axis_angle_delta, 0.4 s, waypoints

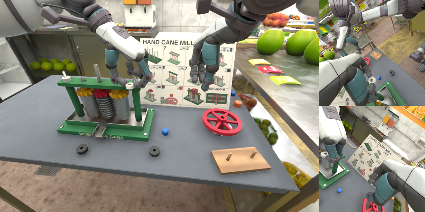R 667 -63 216, 0 0 -100, 97 26 0, 29, tips 21 34 153, 34 82 154, 9 83 154. L 641 143 196, 2 0 -100, 9 100 0, 10, tips 25 -36 133, 27 -76 135, 9 -55 83. Base. Head 8 36. Camera 278 11 396, 80 11 -59, 13 -99 0

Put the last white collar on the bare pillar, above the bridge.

right rotation: 0.91 0.37 0.20 0.1; gripper: 2.9; thumb: 0.0 0.0 0.0; index: 0.0 0.0 0.0; middle: 0.0 0.0 0.0
left position: 4.3 0.2 2.7; rotation: 0.01 0.00 -1.00 8.9; gripper: 0.0; thumb: 0.1 -0.4 -0.1; index: 0.1 0.3 -0.1; middle: 0.0 -0.1 -0.1
base: 0.0 0.0 0.0
head: 0.1 0.0
